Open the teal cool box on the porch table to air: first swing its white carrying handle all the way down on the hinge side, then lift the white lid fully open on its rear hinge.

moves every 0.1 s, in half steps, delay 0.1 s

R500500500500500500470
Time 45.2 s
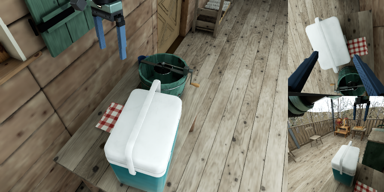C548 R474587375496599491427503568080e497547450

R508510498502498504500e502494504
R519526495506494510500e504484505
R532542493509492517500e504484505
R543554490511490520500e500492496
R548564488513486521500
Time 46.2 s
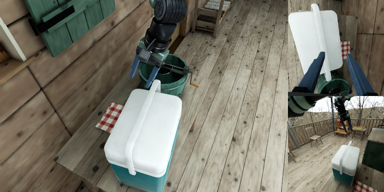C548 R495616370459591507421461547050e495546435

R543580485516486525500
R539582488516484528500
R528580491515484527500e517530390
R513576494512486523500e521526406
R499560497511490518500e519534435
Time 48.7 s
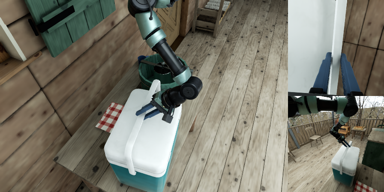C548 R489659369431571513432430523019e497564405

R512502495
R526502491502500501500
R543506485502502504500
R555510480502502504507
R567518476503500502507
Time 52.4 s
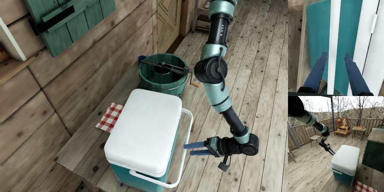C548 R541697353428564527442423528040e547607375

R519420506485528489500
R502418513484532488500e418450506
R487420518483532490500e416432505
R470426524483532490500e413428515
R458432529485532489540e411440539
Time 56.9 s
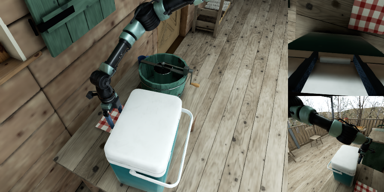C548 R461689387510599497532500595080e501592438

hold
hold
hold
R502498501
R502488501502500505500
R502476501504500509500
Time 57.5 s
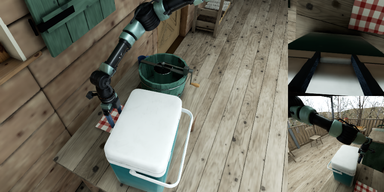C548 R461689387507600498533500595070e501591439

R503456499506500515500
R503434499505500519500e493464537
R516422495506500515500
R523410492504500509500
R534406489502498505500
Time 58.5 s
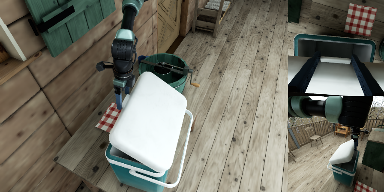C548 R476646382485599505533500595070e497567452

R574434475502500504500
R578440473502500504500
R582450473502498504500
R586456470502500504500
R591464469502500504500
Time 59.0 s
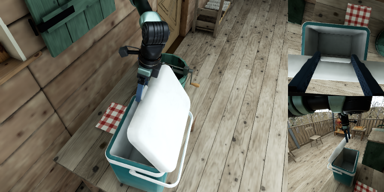C548 R500628374477597508533500594070e495558443

R591472469502498504500
R594482468502500504500e495502415
R597488467502500505500e500490403
R597498467502498504500e510474393
R593506470502500505500e517484393
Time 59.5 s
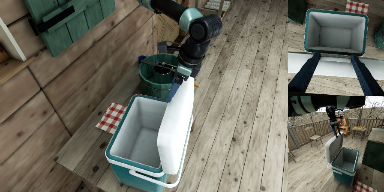C548 R525624365470595510533500595070e494553418

R585512472502500504500e526494397
R570516478502500504500e529484413
R550516485e526488439
R534514489
R516510495501500498500
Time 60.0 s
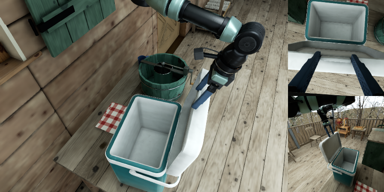C548 R540626360466593511533500595070e501550397

hold
hold
R499506502501500498510
hold
hold
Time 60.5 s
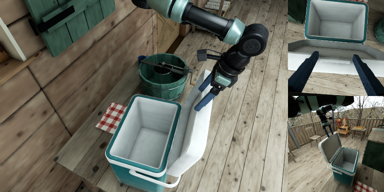C548 R540627361466593512533500595080e501551396

hold
R502498497
R505488496
R507474495
R511458493e511454493
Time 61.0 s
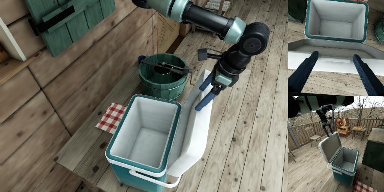C548 R541622360467594512533500595080e502550395

R513446485e518440489
R508446465e517458487
R499454449
R494468450
R491480458
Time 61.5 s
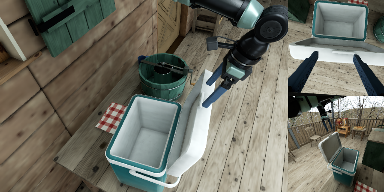C548 R542611350467594512533500595080e507539391

R495490476
hold
hold
hold
hold
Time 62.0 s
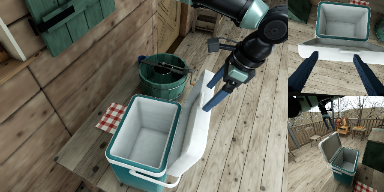C548 R541609347467594512533500595080e507539390

hold
hold
hold
hold
hold
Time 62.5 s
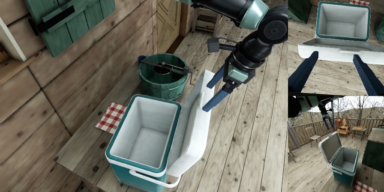C548 R541609347467594512533500595080e507539390

hold
hold
hold
hold
hold
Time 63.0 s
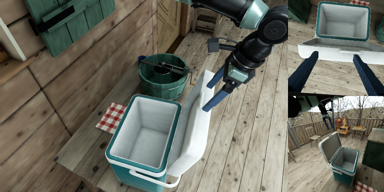C548 R541609347467594512533500595080e507539390

done
